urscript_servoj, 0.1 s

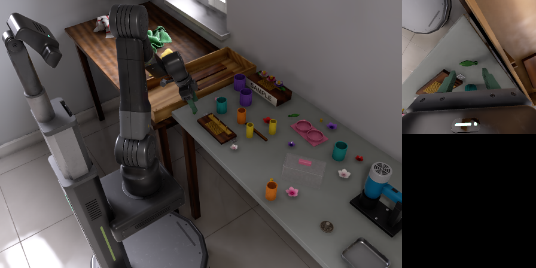R joints -44 27 112 -28 41 101, 424 178 40, 25 -19 -95, 59 81 0, 63. Torso joints 352. Base. Camera -240 -916 1068, 39 62 -69, 82 -57 -5
servoj([-0.7709, 0.4749, 1.9503, -0.4819, 0.7224, 1.7634])
rq_move(110)
set_torso([0.352])
set_base([0.000, 0.000, 0.0000])

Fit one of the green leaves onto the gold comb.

servoj([-0.7690, 0.4865, 1.9519, -0.4882, 0.7137, 1.7783])
